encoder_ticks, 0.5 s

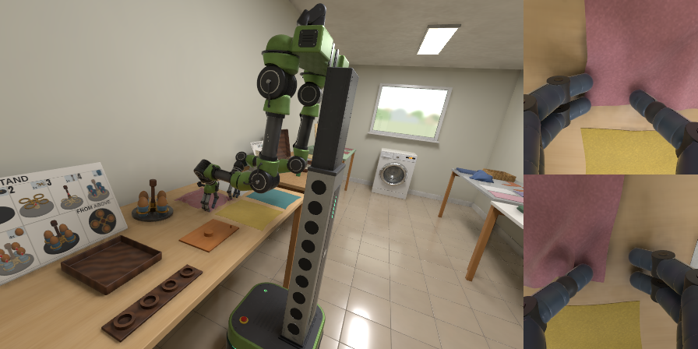R joints -7 -4 95 40 -86 96, 432 -103 837, 0 1 -100, 1 -100 -1, 32, tips 0 -25 145, 12 24 146, -12 24 146. L joints -5 -5 96 40 -87 95, 431 122 837, 0 0 -100, 1 -100 0, 32, tips 0 25 145, 12 -24 146, -12 -25 146. Torso joints 728. Base. Camera -323 1123 1381, 41 -87 -26, -89 -45 11
1964,2003,3126,2504,1068,3137,32,0,-25,145,12,24,146,-12,24,146,1995,1994,3137,2500,1055,3124,32,0,25,145,12,-24,146,-12,-25,146,728,0,0,2048

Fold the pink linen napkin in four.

1939,2008,3127,2458,1073,3163,35,0,-28,146,12,25,146,-12,25,146,1995,1995,3135,2500,1056,3124,35,0,27,145,12,-25,146,-12,-25,146,728,0,0,2048
